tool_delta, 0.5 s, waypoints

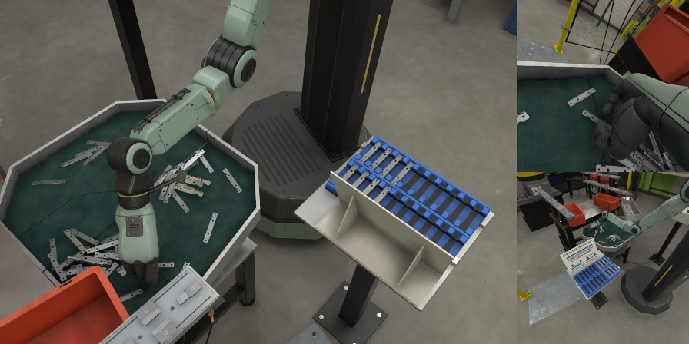R -238 999 460, 0 100 -4, 5 -4 -100, 6, tips 23 39 128, 24 74 131, 8 53 90, -13 48 80. Base. Camera 1010, -1 81 58, 100 1 0

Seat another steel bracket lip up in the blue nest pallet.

R502499513499500500501t500499501i500500500m500500500r500500500 B500500500
